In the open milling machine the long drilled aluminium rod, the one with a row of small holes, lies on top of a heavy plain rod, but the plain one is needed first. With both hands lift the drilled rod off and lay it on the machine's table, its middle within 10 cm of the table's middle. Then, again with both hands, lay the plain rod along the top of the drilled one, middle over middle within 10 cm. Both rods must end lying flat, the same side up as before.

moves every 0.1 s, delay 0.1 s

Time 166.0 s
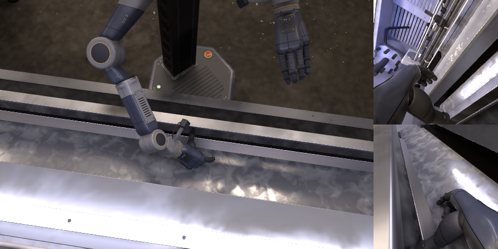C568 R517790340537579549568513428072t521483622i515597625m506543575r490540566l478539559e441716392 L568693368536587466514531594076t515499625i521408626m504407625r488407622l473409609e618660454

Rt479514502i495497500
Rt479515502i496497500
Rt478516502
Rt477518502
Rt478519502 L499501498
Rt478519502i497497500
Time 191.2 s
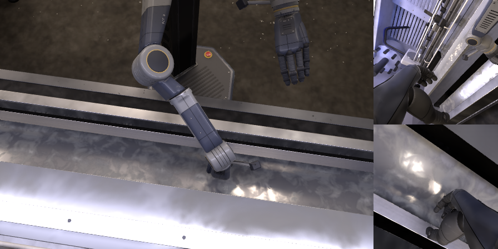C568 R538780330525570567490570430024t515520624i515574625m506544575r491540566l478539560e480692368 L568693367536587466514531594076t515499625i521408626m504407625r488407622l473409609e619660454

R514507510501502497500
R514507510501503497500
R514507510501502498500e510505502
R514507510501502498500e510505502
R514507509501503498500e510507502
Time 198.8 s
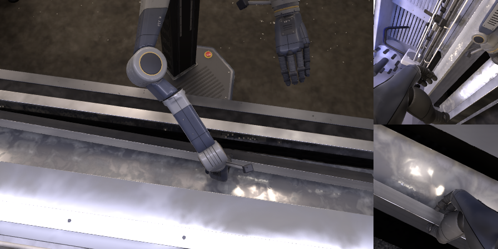C568 R537782327537570561488568428015t518529624i515573626m506545563r490543556l478542551e472693369 L569693367536587466514531594076t515499625i521408626m504407625r488407622l473409609e619659454

R487493492491502502500e490491499
R489492492490502502500t498533486e492490498
R491492493i507456480e497492498 L498499502
Rt504527487i503483492e502498499
R502503501t505527486
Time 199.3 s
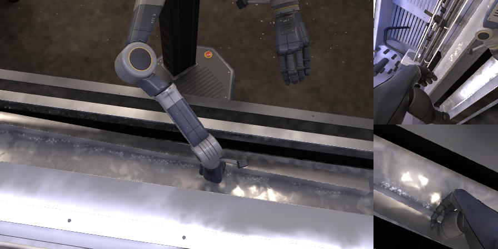C568 R532781324536578551485559421000t514541620i518548618m506545563r490543556l478542551e467689369 L567693367536587466514531594076t515499625i521408626m504407625r488407622l473409609e618660454

Rt501494504i497513507m500499512r500497511l501497509
R502500502t502497503i498511506
Rt502499503i498508505
R498498502t501503502i500501502
R498498501i500496500
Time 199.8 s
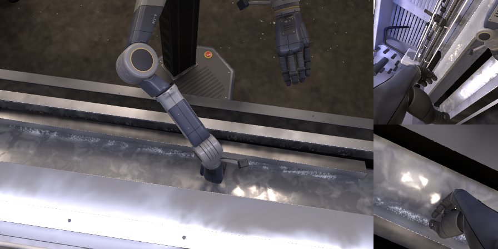C568 R534782324536578551486559421000t515539624i516558625m506544574r490540566l479539560e468689368 L569693367536587466514531594076t515499625i521408626m504407625r488407622l473409609e619660454

Rt500504500i500495500
Ri500495500
Ri501495500
R499499503501499500500t500501500i500497500
R496500506503498501500t500498500i500501500
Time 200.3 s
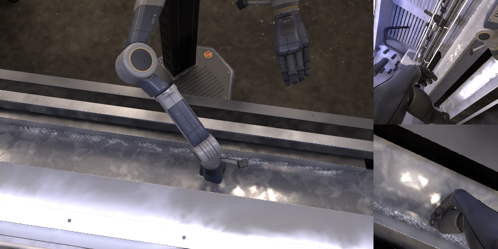C568 R533782324536578551486559421000t515541625i516553626m506544575r490540566l479539560e468689368 L568693367536587466514531594076t515499625i521408626m504407625r488407622l473409609e619660454

R492502510507496502500t500495499i499504499
R489504515511494503500
R488505518514493504500
R487505519515492504500
R487506520515491504500
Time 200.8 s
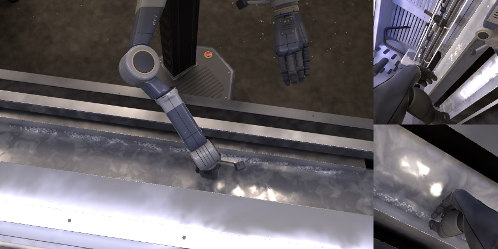C568 R527784331526568568489573432000t515536624i516557625m506544575r490540566l479539560e472694369 L568693367536587466514531594076t515499625i521408626m504407625r488407622l473409609e618660454

R487505519514492504500i500501500
R490503515511494503500
R493502511507496502500
R497500507503498501500
R499499503501499500500
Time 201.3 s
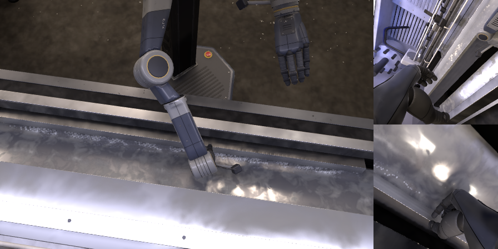C568 R521786339514553583492585447000t515536624i516558625m506544575r490540566l479539560e478699370 L568693367536587466514531594076t515499625i521408626m504407625r488407622l473409609e618660454

hold
hold
R500501505
R500503509
R500503511
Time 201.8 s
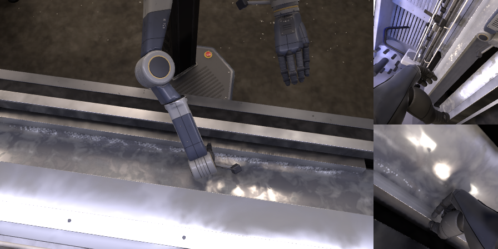C568 R521786340514553584493585448000t515536624i516558625m506544575r490540566l479539560e477700370 L568693367536587466514531594076t515499625i521408626m504407625r488407622l473409609e618660454

R500501512e495497499
R501502516
R502502519i499501501
R502502519
hold
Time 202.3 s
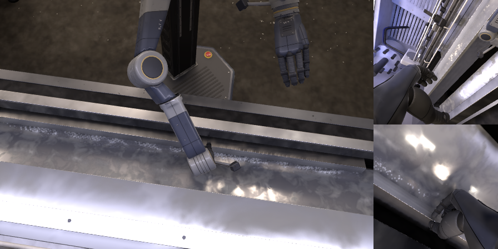C568 R521786340515555582492583445000t515536624i516558625m506544575r490540566l479539560e473697369 L568693366536587466514531594076t515499625i521408626m504407625r488407622l473409609e619660454

hold
hold
R503504521
R503503524
R503502525
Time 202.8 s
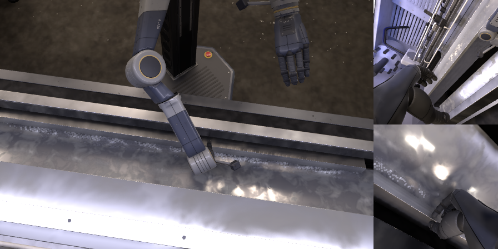C568 R521786341516556581492583444001t515536624i516560626m506544575r490540566l479539560e472696369 L568693366536587466514531594076t515499625i521408626m504407625r488407622l473409609e619660454

R503501525i500497500
R503500525i500495499
R502500524i500493498
R502502523i501489497
Ri501486497
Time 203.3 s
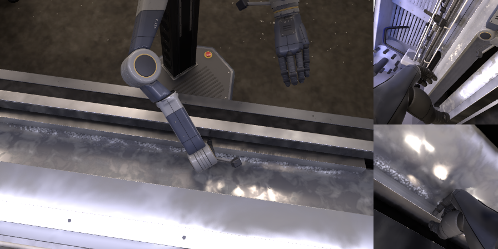C568 R522784342516557581492582444005t515536624i514568628m506544575r490540566l479539560e470694369 L568693367536587466514531594076t515499625i521408626m504407625r488407622l473409609e619660455

Ri502483496
Ri502481495
Rt501503500i503481496
R502505523508498500500t500503500i502484498
R502505524511498500500t500503500i502485498
R503503526513498500500t500503500i502484497
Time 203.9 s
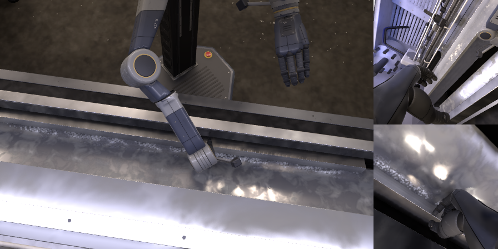C568 R522784341516555582492583445002t515538624i515566628m506544575r490540566l479539560e472696369 L568693366536587466514531594076t515499625i521408626m504407625r488407622l473409609e619660455

R503502528513498500500t500503500i502484497
R503501528513498499500t500503500
R503501529512497499500t500501500
Rt501509497i504470493m500500498r500500498l500501499
Rt503522489i507455484m500500497r500500497l501500497
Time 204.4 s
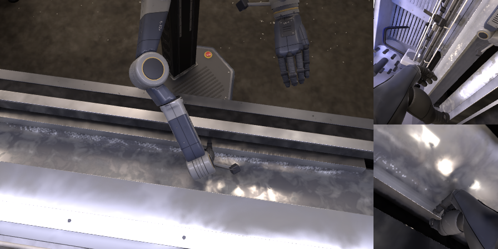C568 R522783342517547587493588454000t515542624i515570629m506544575r490540566l479539560e476698370 L568694366536587466514531594076t515499625i521408626m504407625r488407622l473409609e619660455

Rt505534480i510443472m500500497
Rt504529481i510442469m500500497r500500497l501500497
R505501529t503519488i510449473m500500497r500500497l501500497
R504503523506498500500t502510494i508457481m500500497
R503505516504498500500t501502498i506464488m500500497r500500497l500500498
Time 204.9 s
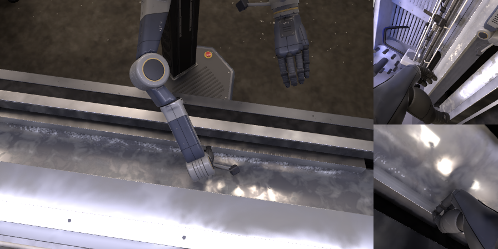C568 R521783341516547587493588454000t517556618i515564628m506544570r490540562l480539556e477698370 L568693366536587466514531594076t515499625i521408626m504407625r488407622l473409609e619659455

R502506509501497500500t499494501i504475493m500500497r500500497l500500498
R500505502499498501500t499489502i503487497m500500497l500500498
R495504498498499501500t499493501i502491498m500500497r500501497l500501498
R488504495498500500500t499495500i501494498r499501499l500501499
R476502496499500500500m500501500r499502500l500501500
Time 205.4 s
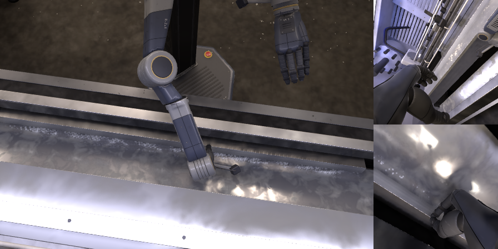C568 R520786340514550585493586450000t516542621i517553626m506544566r491540558l479540553e480701371 L568693368536587466514531594076t515499625i521408626m504407625r488407622l473409609e619660455

R466501502m500500502r499501502l500501502e476495500
R466500506i500499500l500500502
R473499509501500500500
R486500510502500500500t499501500m500500501r500500501
R496500510502500500500
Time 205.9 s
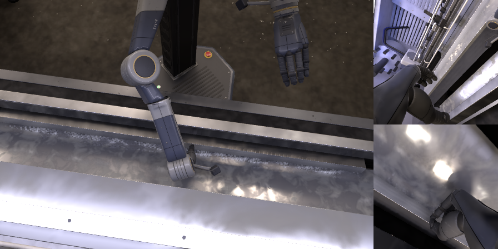C568 R504787341514550586493587451000t516540621i517552626m506544567r490542560l478540554e467699371 L568693367537587466514531594076t515499625i521408626m504407625r488407622l473409609e618660454

R501501512502500500500
R502501515503500500500t499493501i499503501m500499507r500499506l501499505
R503500521505499499500
R504499528505499499500t500494501i500502500l500499504
R505500533506499500500t500497501i500499500
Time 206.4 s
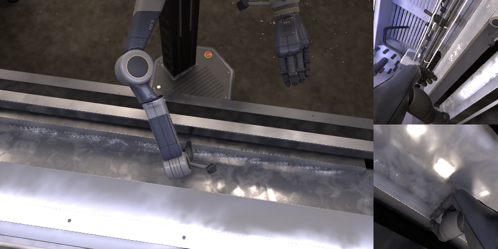C568 R504786342516547587493588453000t515535622i517555626m506543574r490540565l479539559e463698372 L568694366536587466514531594076t515499625i521408626m504407625r488407622l473409609e619660454

R505500537507498500500
R506499538508497499500t500495501i500494499
R506500539t502511496i503476492m500500498r500500499l501500499
R506503538508496500500t504526489i507458481m500500497r500500497l501501497
Rt505536482i509446470m500500497
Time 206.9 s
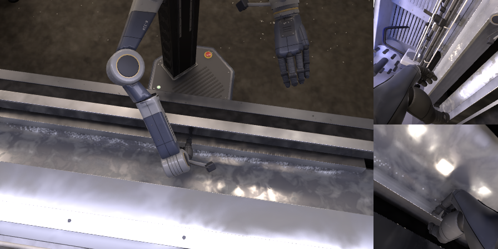C568 R503784344518548586492588453003t516536621i519565628m506543573r490540565l479539559e459696372 L568694366536587466514531594076t515499625i521408626m504407625r488407622l473409609e619660455

Rt503526486m500500497r500500497
Rt501510495i508451473m500500497r500500497l501500498
Rt500502499i507459480m500500497l500500498
R506501539t500496503i505467487m500500497r500500497l500500498
R506500540t499489505i503476492m500500497r500501497l500500498
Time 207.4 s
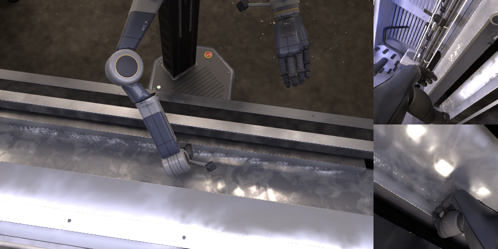C568 R504784343518549586492587452000t517552616i516562628m506543569r490540561l479540555e459695372 L568694366536587466514531594076t515499625i521408626m504407625r488407622l473409609e619659455

R506499540t499482506i502485496m500500497l500501498
R506500540t499491503i503477493m500500497r500501497l500501498
R505502538t501511495i507459484m500501498r500501499
R505505537t504530485i510443471r500501499l500501499
Rt504528485i511441469m500501499r500501499
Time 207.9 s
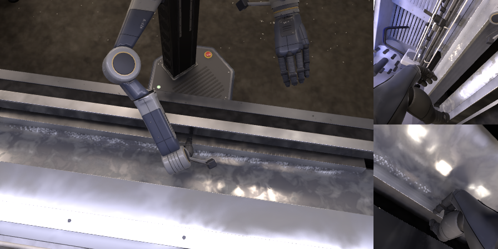C568 R504782344517549585493587451000t516546619i515570629m506544565r490542558l478541552e457694372 L568693366536587466514531594076t515499625i521408626m504407625r488407622l473409609e619660455

Rt503516491i511443469m500501499l500501499
Rt501505498i510447473m500501498r500501498l500501498
R506503540t500498501i508455480m500501497r500501498e508510500
R506503542512496500500t499491504i506463486r499501498l500501498e510510500
R506503544t498484507i504472491m500501497r499501498l500501498
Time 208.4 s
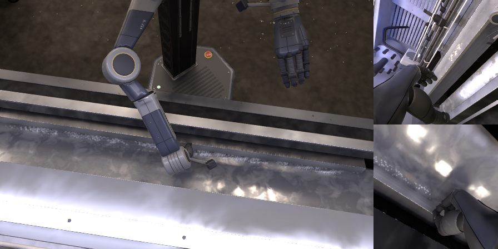C568 R504783344518550585493587451000t518556615i515568629m506546562r490543555l478542550e458694372 L568694366536587466514531594076t515499625i521408626m504407625r488407622l473409609e619660455

R506503545t498479508i503481495r499501498
Rt500497501i506465488m500499502r500500501l501499502
R506506544t503519491i509449477m500498504r500499503
Rt504531483i511439469m500499503
R505508543514496500500t503523487i513440469r500500501
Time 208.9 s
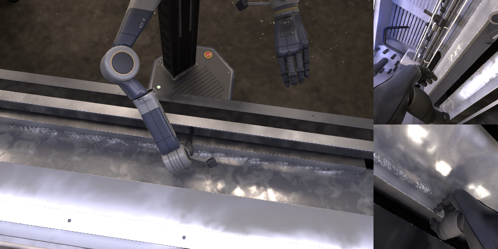C568 R505782345517550585493586450000t517552617i514572629m506545563r490543556l478542551e457693372 L568693366536587466514531594076t515499625i521408626m504407625r488407622l473409609e619659455

Rt501509495
Rt499498502i510448476m500501498r500501498l500501498
R506505544t499491505i508456483m500501497
R505508537511496500500t498485507i506465488r500501498
R503511529508496500500t497480509i504473493m500501498r500501498l500501498
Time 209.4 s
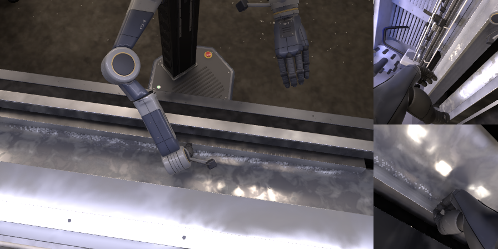C568 R504783344517549585493587451000t518557615i514569628m506546561r490543555l478543550e458694372 L568694366536587466514531594076t515499625i521408626m504407625r488407622l473409609e619659455

R502511521505497501500t499497502i507463486m500500501r500500499l500500501
R501509513503498501500t502517490i510453475m500499503r500499501l501499502
R500506505501498501500t504526484i510453471
R500501498499498501500t503520488i509463477m500499500r500500501l501500500
R499496490496499502500t502513493i507472484m500501497r500501498l500501498
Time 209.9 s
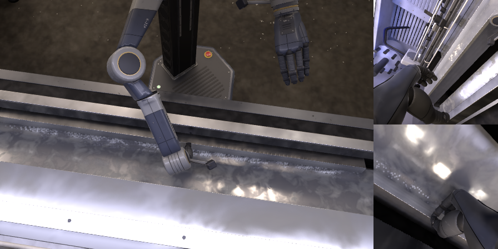C568 R504786343515553584493585448000t516546620i517553625m507545563r490543555l478542551e461696372 L568693367536587466514531594076t515499625i521408626m504407625r488407622l473409609e619660455

R499492484493500502500t501505497i505481491
R499494489t500497500i503490496
R499498497499500500500t499489502i501500500m500501499r499501498l500501499
Rt499489502i501501500m500499502r500500501l500499502
Rm500498505r500499504l501498504
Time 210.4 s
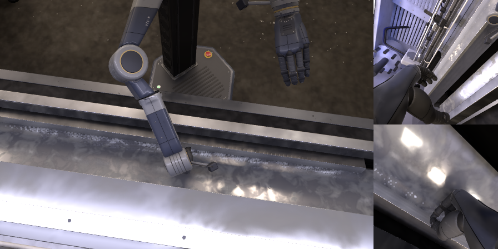C568 R503784337513559580491581442000t516539621i518551625m507547559r490544553l477544548e462694371 L568693366536587466514531594076t515499625i521408626m504407625r488407622l473409609e618660454

Rt500503499i501494498m500498507r500498505l501497505
Rt502521492i504478489r500498504
R500499503t505534484i507465478m500500502r500500501
R500499504t504529486i506471481m500501497r500501498l500501498
Rt504520491i505480488m500500497l501501498
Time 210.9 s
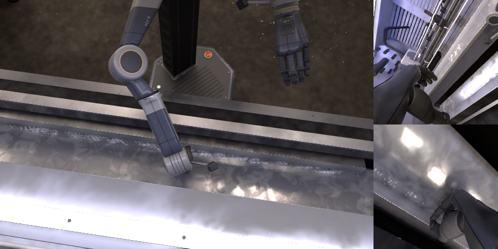C568 R503784338513559580492581442000t513539620i518546623m507544566r490542558l478540553e461694371 L568693367536587466514531594076t515499625i521408626m504407625r488407622l473409609e619660454

Rt504511495i504488494m500500497r500501498
Rt503502498i502497498m500501497r500501498l500501498
Rt502493501i501505502m500501497r500501498
Rt504494501i500512504m500500499
Rt524505499i498530506m499495516r500496503l500499500
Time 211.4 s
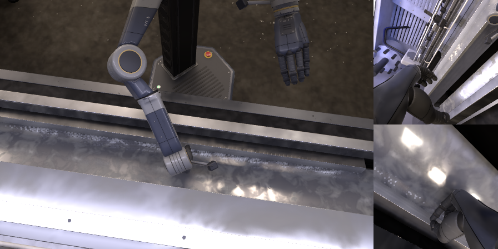C568 R503784338513559580491581442000t514536620i519549624m507546561r490544555l478542550e461694371 L568693367536587466514531594076t515499625i521408626m504407625r488407622l473409609e619660454

Rt543525488i500559497m498513552r500496531l503495513
Rt546543472i507578476m497565562r496528562l497507543
Rt527553460i506566468m498611525r490586552l486549552
Rt500547462i508556471m500597491r491606513l477583523
Rt490531474i507551469m501568471r496578482l483573496
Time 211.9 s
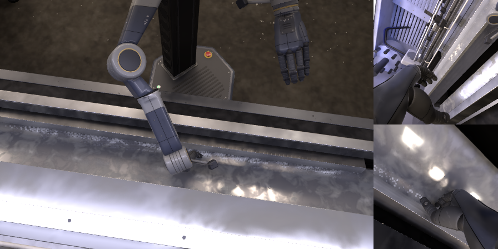C568 R503781340513558581492582443002t566581591i518599625m503596631r484591622l470562602e460693371 L568692368536587466514532594076t515499625i521408626m504407625r488407622l473409609e619660454

Rt492514487i504533482m501545478r499539477l493537484
R499507491501500500500t499499502i499506498m501521491r500519490l500508494 L499504488
Rt498480512i497474508m500474495r502480501l502485510
Rt487465514i497443507m502435471r505434484l511441510
Rt472454506i498446503m503436448r507428453l517423482
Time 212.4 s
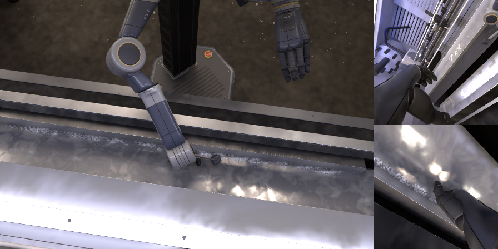C568 R504780340513557581489582444000t555592582i518600626m503598627r484604621l461610596e461693371 L568693367536587466514531594076t515499625i521408626m504407625r488407622l473409609e618660454

R500498504t471460496i500461497r505450446l514440460 L500497506
R500493506497499499500t481475496m502491476l510476461
R500490504494499500500t490489498i500493498m500498493
R499488498491500501500t496497498i501497499m500500497l501500495
R499486492486500501500t498498499i501497499m500500497 L500501498
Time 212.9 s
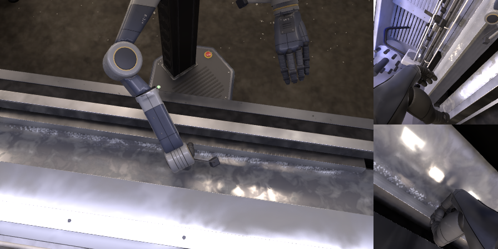C568 R504779340512561578491579439000t524546583i517550625m506543577r490540567l477539561e456689372 L568693368536587466514531594076t515499625i521408626m504407625r488407622l473409609e619660455

R498483491484500502500e482473504 L500501498
R498481493483500502500t499499498e487471502
R499480495483499502500t499500498 L500499503
R499480495483499502500
R499483495484500501500t499501499
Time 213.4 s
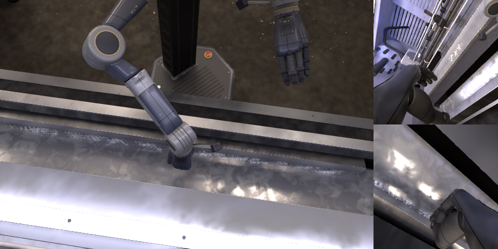C568 R503770334509583555489556418000t522544581i518546624m506544574r490540566l477539560e447673374 L568693367536587466514531594076t515499625i521408626m504407625r488407622l473409609e619660454

R499488496488500501500
R500492498493500501500
R500496499497500500500
hold
hold
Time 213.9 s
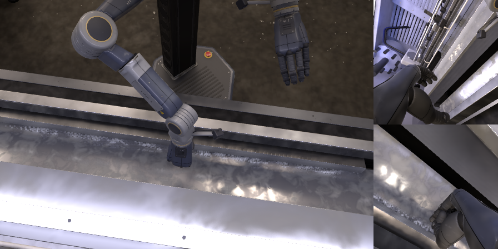C568 R502766331508591541488542410000t521544580i518546624m506544574r490540566l477539560e445668375 L568693367536587466514531594076t515499625i521408626m504407625r488407622l473409609e619660454

R501499502
hold
hold
R501500501
hold
R500499501
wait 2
R500503502501500500500
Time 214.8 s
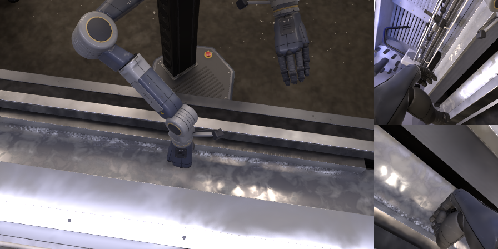C568 R502766331508591542489542410000t521544580i518546624m506544574r490540566l477539560e446669375 L568693367536587466514531594076t515499625i521408626m504407625r488407622l473409609e619660454

R500508503504499500500
R501517505509499500500
R500525507514500499500e513527493
R500527507516500499500e517528493
R500526507516499499500
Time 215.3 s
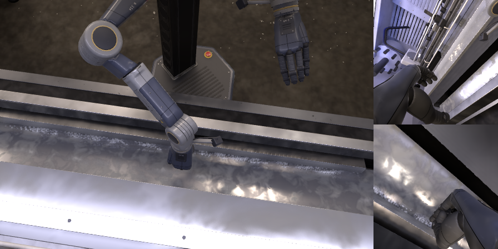C568 R502775333509582556490557418000t521544580i518546624m506544574r490540566l477539560e451679373 L568693367536587466514531594076t515499625i521408626m504407625r488407622l473409609e619660454

R501523508516499499500
R501521508516499499500
R501518508516499500500
R501514508515499500500
R501509506511499499500
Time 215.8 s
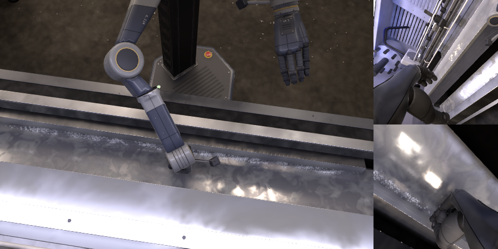C568 R503786338508560579492580440000t521544580i518546624m506544574r490540566l477539560e465696371 L568693367536587466514531594076t515499625i521408626m504407625r488407622l473409609e619660454

R500505504506500499500
hold
R500501503501500500500
R500501502
Rm500502502
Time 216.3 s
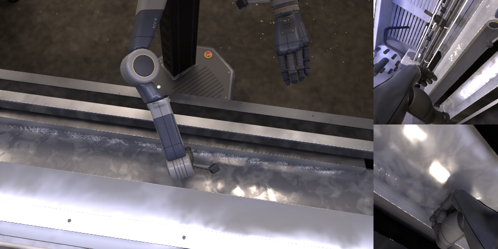C568 R503788339509553584493585447000t521544580i518546624m506543573r490540566l477539560e469699371 L568693367536587466514531594076t515499625i521408626m504407625r488407622l473409609e619660454

hold
R500501502
R500503506501500500500m499502503
R501506511502500500500
R501507515504500500500m499503503
R501506517505500499500
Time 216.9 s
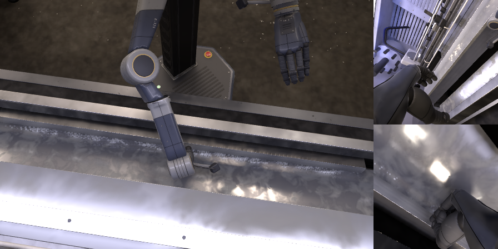C568 R503789341508552585493585448000t521544580i518546624m506542573r490540566l477539560e468700371 L568693367536587466514531594076t515499625i521408626m504407625r488407622l473409609e619660454

R502505518506500499500
R503506524508499499500i499502501m500503504
R504506530509499499500i499501500m500504504
R505506535509499499500i499501500m500504505
R504507537508498499500
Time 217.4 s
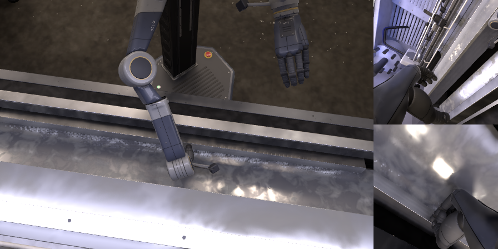C568 R504788342511548587493588453000t521544580i517550625m506543574r490540566l477539560e467700371 L568694366536587466514531594076t515499625i521408626m504407625r488407622l473409609e619660454

Ri500499500
Ri501494498
Ri501494498m500503503
R504509537i500496499
R505506539509496500500e503507503
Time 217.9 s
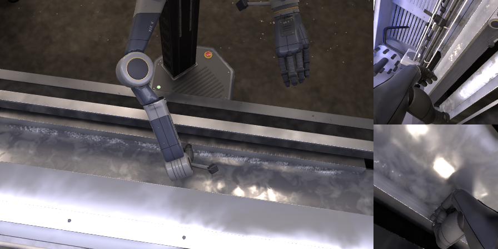C568 R504787342512548587493588453000t521544580i517552626m506544575r490540566l477539560e465699372 L568693366536587466514531594076t515499625i521408626m504407625r488407622l473409609e619659455

R505503541i501495499m500502502
R504504540509496500500i501493498m500502501
Ri501490497m500499498 L500497506
Rm500497497
Ri502489497
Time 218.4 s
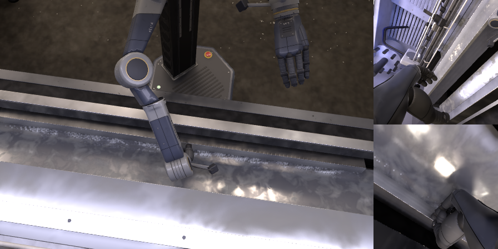C568 R504786342512546588494589454000t521544580i516555626m506546577r490540566l477539560e465698371 L568694366536587466514531594076t515499625i521408626m504407625r488407622l473409609e619659455

R504506540i502488496
R504505540i502487496
R505503541509497500500i502486496
hold
Ri503482494
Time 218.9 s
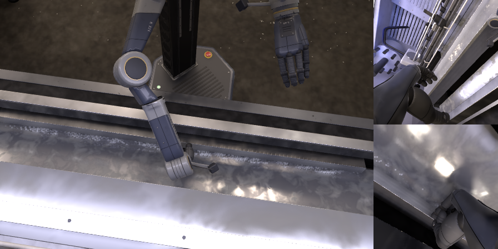C568 R504785343513547587493588454000t521544580i516559627m506544574r490540566l477539560e464697371 L568693366536587466514531594076t515499625i521408626m504407625r488407622l473409609e619659455

Ri503480494
Ri503479493
R504506540i504477492
R504504541510496500500i504476492
R506503542i503474491
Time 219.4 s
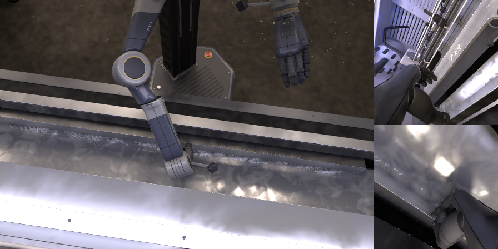C568 R502785343513547588492588454000t521544580i522559628m506544574r490540566l477539560e463697372 L568693366536587466514531594076t515499625i521408626m504407625r488407622l473409609e619659455

Ri498471488
R509503542i500472490 L503498507
Ri505469487
R505504542i507467486
Ri508466486 L498496507
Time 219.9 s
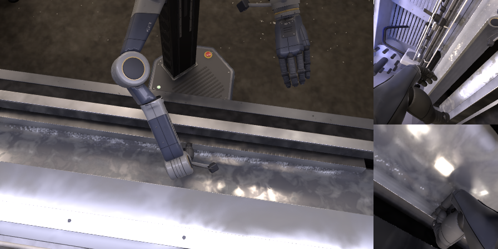C568 R504785343513547587493588454000t521544580i515559627m506544574r490540566l477539560e463697372 L568694366536587466514531594076t515499625i521408626m504407625r488407622l473409609e619659455

R505502543511496500500i508465485
R506501543i509464483
hold
Ri509466482
hold
